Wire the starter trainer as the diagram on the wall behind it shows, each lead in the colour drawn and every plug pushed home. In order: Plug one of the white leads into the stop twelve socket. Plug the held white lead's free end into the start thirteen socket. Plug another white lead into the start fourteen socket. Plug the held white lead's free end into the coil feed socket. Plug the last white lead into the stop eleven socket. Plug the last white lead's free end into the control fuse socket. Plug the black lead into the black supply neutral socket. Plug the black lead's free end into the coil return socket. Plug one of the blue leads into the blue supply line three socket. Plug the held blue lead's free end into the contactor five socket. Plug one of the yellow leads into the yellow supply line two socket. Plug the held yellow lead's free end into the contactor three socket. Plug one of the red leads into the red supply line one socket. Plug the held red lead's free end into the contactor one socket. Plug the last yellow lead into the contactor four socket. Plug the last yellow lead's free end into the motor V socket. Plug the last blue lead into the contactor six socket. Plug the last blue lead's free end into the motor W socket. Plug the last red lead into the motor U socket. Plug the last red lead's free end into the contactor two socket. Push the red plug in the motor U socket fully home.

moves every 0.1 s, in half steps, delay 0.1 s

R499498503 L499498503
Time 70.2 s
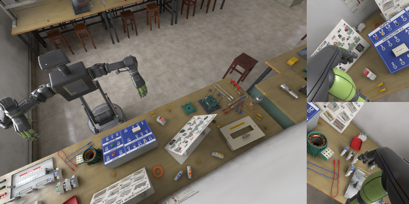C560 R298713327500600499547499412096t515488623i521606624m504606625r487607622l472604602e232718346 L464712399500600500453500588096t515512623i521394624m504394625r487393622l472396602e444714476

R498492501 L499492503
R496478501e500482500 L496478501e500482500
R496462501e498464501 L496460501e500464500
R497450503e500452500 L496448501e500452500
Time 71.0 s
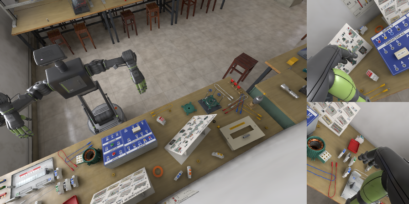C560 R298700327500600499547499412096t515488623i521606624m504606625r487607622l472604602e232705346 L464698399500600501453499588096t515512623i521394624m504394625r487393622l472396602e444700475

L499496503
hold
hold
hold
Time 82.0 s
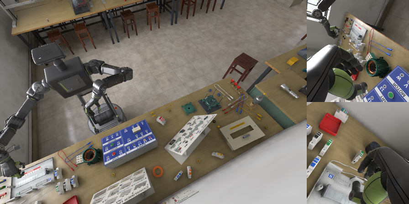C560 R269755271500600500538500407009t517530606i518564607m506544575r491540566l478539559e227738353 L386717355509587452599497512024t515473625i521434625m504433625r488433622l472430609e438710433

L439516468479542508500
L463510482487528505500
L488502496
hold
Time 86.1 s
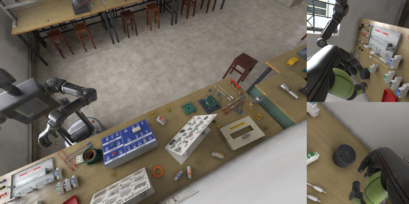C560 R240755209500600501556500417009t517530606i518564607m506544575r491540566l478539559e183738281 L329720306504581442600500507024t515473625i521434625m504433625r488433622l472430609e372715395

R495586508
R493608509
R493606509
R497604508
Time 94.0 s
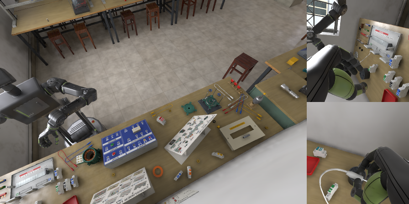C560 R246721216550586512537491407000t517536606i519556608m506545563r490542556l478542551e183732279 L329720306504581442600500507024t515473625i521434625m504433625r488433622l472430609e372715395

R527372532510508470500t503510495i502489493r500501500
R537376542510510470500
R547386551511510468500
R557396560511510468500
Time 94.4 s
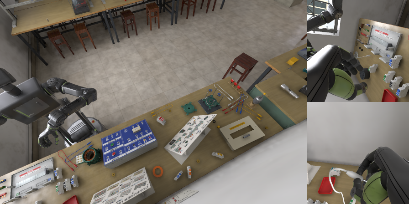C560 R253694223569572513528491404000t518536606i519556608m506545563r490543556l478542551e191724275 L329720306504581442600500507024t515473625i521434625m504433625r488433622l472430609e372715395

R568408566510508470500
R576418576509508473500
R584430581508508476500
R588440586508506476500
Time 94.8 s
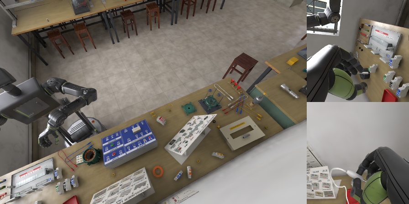C560 R267677235582556513520493402000t518536606i519556608m506545563r490543556l478542551e199721273 L329720306504581442600500507024t515473625i521434625m504433625r488433622l472430609e372715395

R593450589509506477500
R597460592507506480500
R597466594506506481500
R597472594506504483500
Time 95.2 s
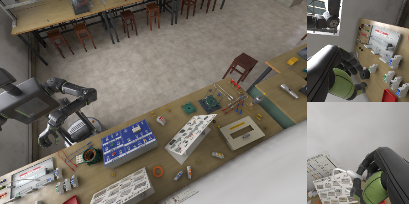C560 R289664256591540510513496401000t518536606i519556608m506545563r490543556l478542551e218717271 L329720306504581442600500507024t515473625i521434625m504433625r488433622l472430609e372715395

R600476595507504485500e583476509
R600478595505504485500
R600480595505504485500
R584484580504504488500
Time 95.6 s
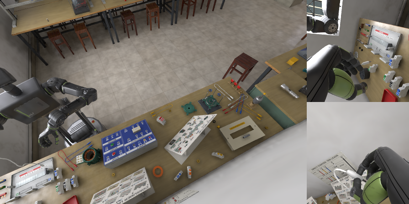C560 R311659276595529509509499400000t518536606i519556608m506545563r490543556l478542551e237711275 L329720306504581442600500507024t515473625i521434625m504433625r488433622l472430609e372715395

R545490545502502493500
hold
hold
hold
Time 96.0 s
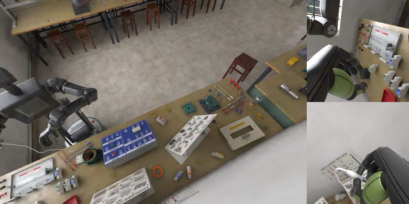C560 R320657284597524507508500400000t518536606i519556608m506545563r490543556l478542551e242710277 L330720307504581442600500507024t515473625i521434625m504433625r488433622l472430609e372715395

hold
Rt501510496
hold
R499498503
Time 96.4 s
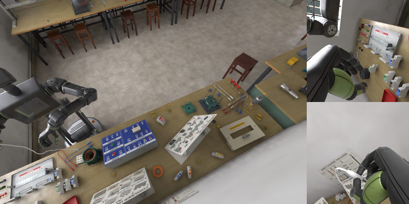C560 R320657283597524508508500400000t518536606i519556608m506545563r490543556l478542551e242710277 L329720306504581442600500507024t515473625i521434625m504433625r488433622l472430609e372715395

B500502499
B501508498
B502516495
B504524493
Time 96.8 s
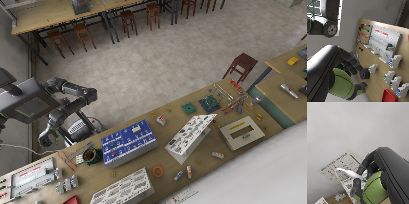C560 R320657284597524507508500400000t518536606i519556608m506545563r490543556l478542551e244710279 L330720307504581442600500506024t515473625i521434625m504433625r488433622l472430609e375715396

B505530491
B505537489
B506543487
B507549485
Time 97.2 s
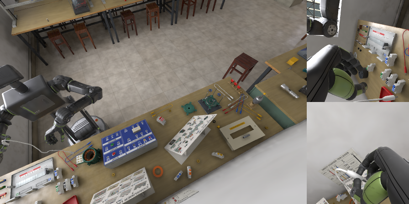C560 R330657289597524505505500400000t518536606i519556608m506545563r490543556l478542551e254710287 L340720312502581442600500503024t515473625i521434625m504433625r488433622l472430609e388715400

B508553484
B508557483
B509561482
B510564481
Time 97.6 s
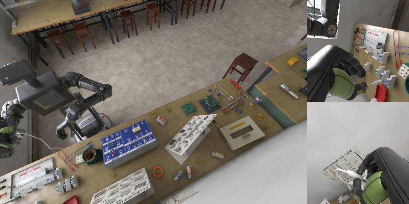C560 R345657298597524500500500400000t518536606i519556608m506545563r490543556l478542551e269710299 L356720320499581442600500498024t515473625i521434625m504433625r488433622l472430609e409715405

B510565480
B510566480
B510566480
B510565480
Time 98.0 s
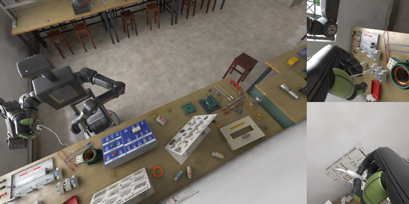C560 R364657306597524494494500400000t518536606i519556608m506545563r490543556l478542551e288710313 L377720328496581442600500492024t515473625i521434625m504433625r488433622l472430609e434715410

B509563481
B509560482
B509557483
B508552484
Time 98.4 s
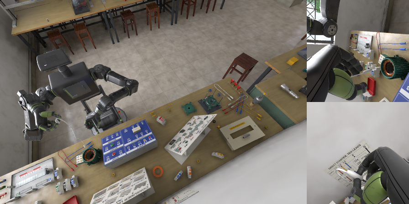C560 R382657314596524488488500401000t518536606i519556608m506545563r490543556l478542551e307710324 L396720335492581442599500487024t515473625i521434625m504433625r488433622l472430609e458715413

B507547486
B506542488
B505536489
B504529491
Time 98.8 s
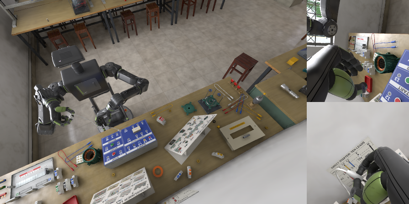C560 R396657319596524484484500401000t518536606i519556608m506545563r490543556l478542551e320710331 L411720339490581442599500483024t515473625i521434625m504433625r488433622l472430609e474715414

B503522493
B502515496
hold
hold
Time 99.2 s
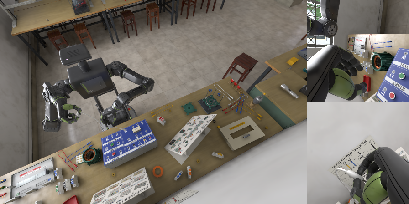C560 R402657321595524483482500402000t518536606i519556608m506545563r490543556l478542551e325710334 L417720340489581443598500481024t515473625i521434625m504433625r488433622l472430609e480715415

hold
hold
hold
hold
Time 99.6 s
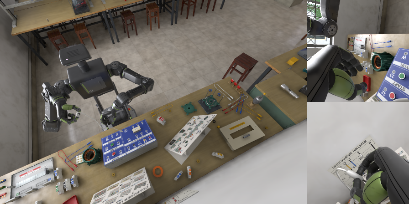C560 R401657320596524483482500402000t518536606i519556608m506545563r490543556l478542551e325710334 L416720340489581443598500481024t515473625i521434625m504433625r488433622l472430609e480715415

hold
hold
hold
hold
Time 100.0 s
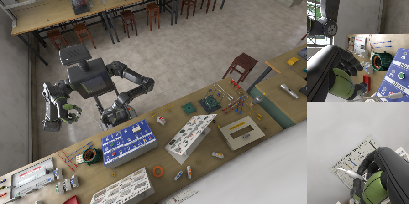C560 R402657321595524483482500402000t518536606i519556608m506545563r490543556l478542551e325710334 L417720340489581443598500481024t515473625i521434625m504433625r488433622l472430609e480715415

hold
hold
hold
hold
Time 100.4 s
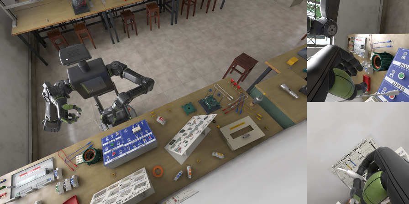C560 R402657321596524483482500402000t518536606i519556608m506545563r490543556l478542551e325710334 L417720340489581443598500481024t515473625i521434625m504433625r488433622l472430609e480715415

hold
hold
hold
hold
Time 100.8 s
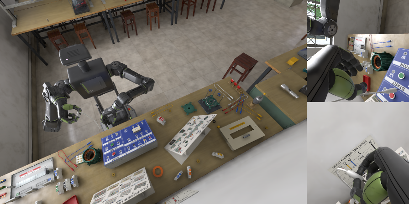C560 R402657320596524483482500402000t518536606i519556608m506545563r490543556l478542551e325710334 L417720340489581443598500481024t515473625i521434625m504433625r488433622l472430609e480715415

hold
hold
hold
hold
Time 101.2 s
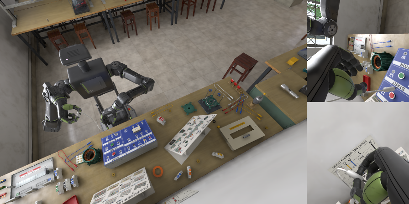C560 R402657320596524483482500402000t518536606i519556608m506545563r490543556l478542551e325710334 L417720340489581443598500481024t515473625i521434625m504433625r488433622l472430609e480715415

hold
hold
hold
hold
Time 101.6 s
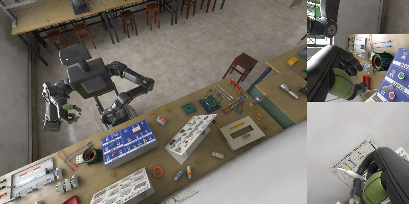C560 R402657320596524483482500402000t518536606i519556608m506545563r490543556l478542551e325710334 L417720340489581443598500481024t515473625i521434625m504433625r488433622l472430609e480715415

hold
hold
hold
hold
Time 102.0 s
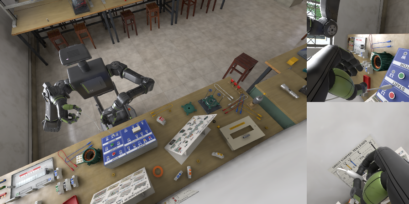C560 R402657320596524483482500402000t518536606i519556608m506545563r490543556l478542551e325710334 L417720340489581443598500481024t515473625i521434625m504433625r488433622l472430609e480715415

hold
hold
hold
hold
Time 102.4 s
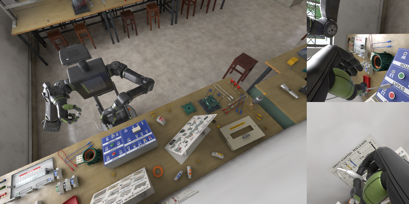C560 R402657320596524483482500402000t518536606i519556608m506545563r490543556l478542551e325710334 L417720340489581443598500481024t515473625i521434625m504433625r488433622l472430609e480715415

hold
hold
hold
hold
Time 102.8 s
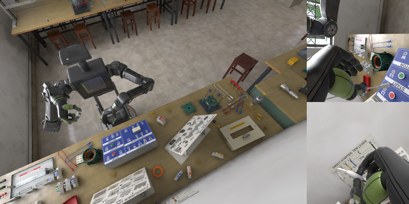C560 R402657320596524483482500402000t518536606i519556608m506545563r490543556l478542551e325710334 L417720340489581443598500481024t515473625i521434625m504433625r488433622l472430609e480715415

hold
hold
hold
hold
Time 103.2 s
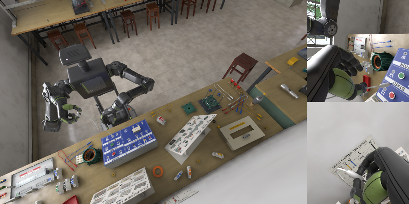C560 R402657320596524483482500402000t518536606i519556608m506545563r490543556l478542551e325710334 L417720340489581443598500481024t515473625i521434625m504433625r488433622l472430609e480715415

L500538489496500500500
L501576474490500502500
L503588469488500502500
L501578470490500502500
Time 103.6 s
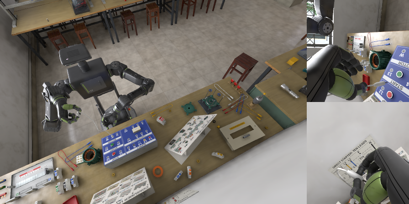C560 R402657321596524483482500402000t518536606i519556608m506545563r490543556l478542551e325710334 L417730336488578439598500481024t515473625i521434625m504433625r488433622l472430609e480723416

L499562468492500501500
L494544466e487522488
L491528465497500499500e484508480
L492516467
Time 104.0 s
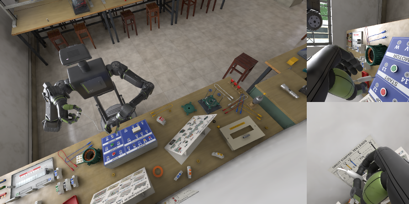C560 R402657321595524483482500402000t518536606i519556608m506545563r490543556l478542551e325710334 L417743329488576436598500481024t515473625i521434625m504433625r488433622l472430609e478729414

L495506481
hold
hold
hold
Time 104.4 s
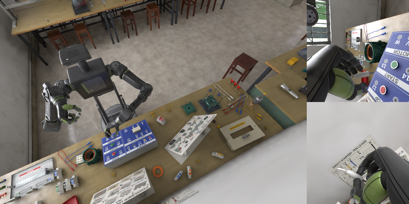C560 R402657320596524483482500402000t518536606i519556608m506545563r490543556l478542551e325710334 L416745325488576436598499481024t515473625i521434625m504433625r488433622l472430609e476729412

hold
hold
L498498501
hold
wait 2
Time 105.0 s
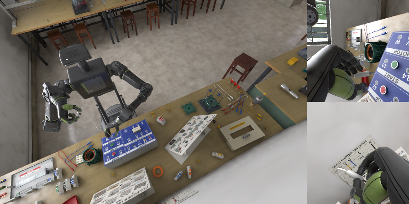C560 R402657320596524483482500402000t518536606i519556608m506545563r490543556l478542551e325710334 L416745325488575435598499481024t515473625i521434625m504433625r488433622l472430609e476729412

L489498500
L484500497
L489500498
L496500500
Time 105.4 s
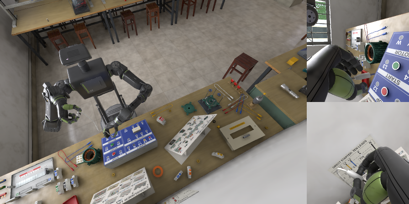C560 R402657320596524483482500402000t518536606i519556608m506545563r490543556l478542551e325710334 L414745324488575435598499481024t515473625i521434625m504433625r488433622l472430609e475729411

hold
L499498503
hold
Rt501509496i502489492
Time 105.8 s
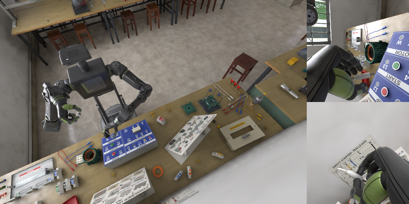C560 R402657320596524483482500402000t518536606i519556608m506545563r490543556l478542551e325710334 L414745324488575435598499481024t515473625i521434625m504433625r488433622l472430609e475729411

hold
hold
hold
hold
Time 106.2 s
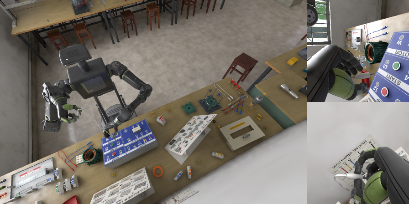C560 R402657320596524483482500402000t516536606i524555607m506545563r490543556l478542551e325710334 L414745324488575435598499481024t515473625i521434625m504433625r488433622l472430609e475729411

Rt504509496
hold
hold
hold
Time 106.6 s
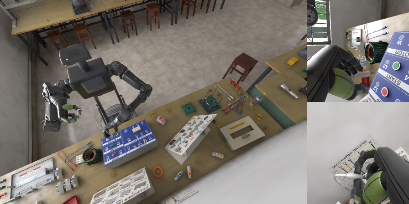C560 R402657320596524483482500402000t517535606i524555607m506545563r490543556l478542551e325710334 L414745324488575435598499481024t515473625i521434625m504433625r488433622l472430609e475729411

Rt504510496i498489493
hold
Lt500494500i500504500m500505500r500505500l500505500
Ri502490495
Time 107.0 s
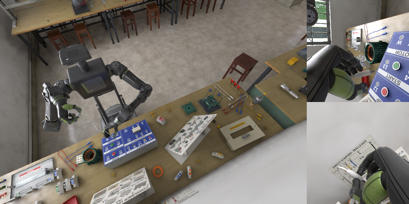C560 R402657320596524483482500402000t520535607i519555607m507545563r490543556l478542551e325710334 L414745324488575435598499481023t515472625i521434625m504434625r488434622l472431609e475729411

Lt500494500i500505500m500505500r500505500l500505500
Lt500495500i500505500m500505500r500505500l500505500
Lt500495500i500505500m500505500r500505500l500505500
Lt500495500i500505500m500506500r500505500l500505500
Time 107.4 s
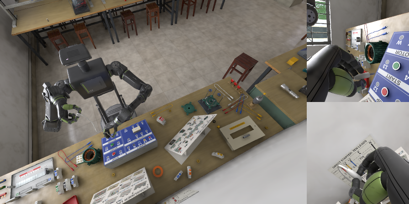C560 R402657320596524483482500402000t520535607i519555607m507545563r490543556l478542551e325710334 L414745324488575435598499481009t515465625i521441625m504441626r488441622l472438609e475729411

Lt500495500i500505500m500506500r500505500l500505500
Lt500500499i500505500m500501499r500505500l500505500
Lt501493498i500502499m500502499r500505500l500505500
Lt501484494i500505497m500504497
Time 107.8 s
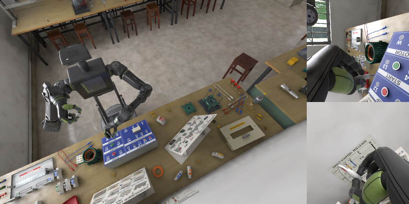C560 R402657320596524483482500402000t520535607i519555607m507545563r490543556l478542551e325710334 L414745324488575435598499481006t515465625i521444626m504443626r488447622l472444609e475729411

Lt502478492i499507496m500506497
Rt500511494 Lt501484494i499507497m500505497
Lt501487495i499509497m501506498
hold
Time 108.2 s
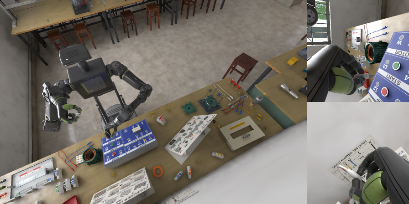C560 R402657320596524483482500402000t520535607i519555607m507545563r490543556l478542551e325710334 L414745324488575435598499481003t515460624i521442625m503443625r488449622l472446609e475729411

hold
hold
R468540499499492503500
R437582496498486507500 L496498500498500501500
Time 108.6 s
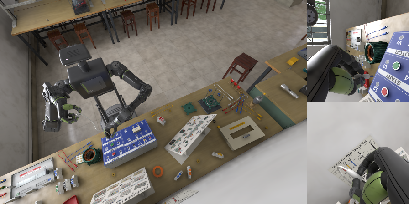C560 R400660321596525485484499401000t519535607i519555607m507545563r490543556l478542551e322713334 L414745324488575435598499481003t515461624i521443625m504443626r488449622l472446609e475729411

R421602494498482507500 L482496486495500498500
R423602495497480508500 L465494470493498494500
R428602495497480510500 L461496464492498495500
R430602496499482509500 L464500462492498495500
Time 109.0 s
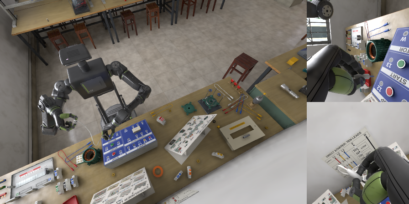C560 R383683319595531497498497400000t519535607i519555607m507545563r490543556l478542551e302735337 L408744318491573432598496482003t515461624i521443625m504443626r488449622l472446609e471729406

R435604497498482507500 L469504463489498493500
R437604496497480508500 L471508462489498493500
R438604496497480510500 L475516462489498493500
R441606497497482510500 L478524465487500494500
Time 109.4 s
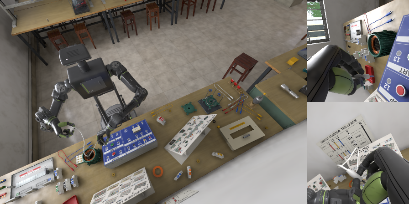C560 R369706318593536510512496401000t519535607i519555607m507545563r490543556l478542551e281753353 L402747309495568427598490484003t515461624i521443625m504443626r488449622l472446609e465729400

R445608495499482509500 L485532467486500492500t502486495i499508497m500505497e479508484
R447610495499480509500 L492536469489498493500
R448610494497480510500 L498538473490498495500
R451612495495480510500 L500540478490498495500t501485494
